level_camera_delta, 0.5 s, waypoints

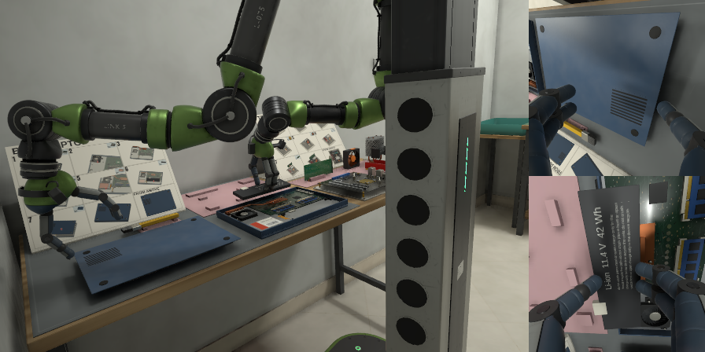R -30 272 1028, -7 99 9, 59 11 -80, 39, tips 0 -26 145, 12 30 147, -12 30 147. L -376 245 647, 38 88 28, -70 48 -53, 96, tips 0 57 145, 12 -56 146, -12 -55 146. Base. Camera 343, -2 24 97, 100 9 0

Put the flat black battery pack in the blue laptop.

R608500418491499493485t500529488i500477493m500476492 L500500500500500500501t500500500i500500500m500499500 B500500500
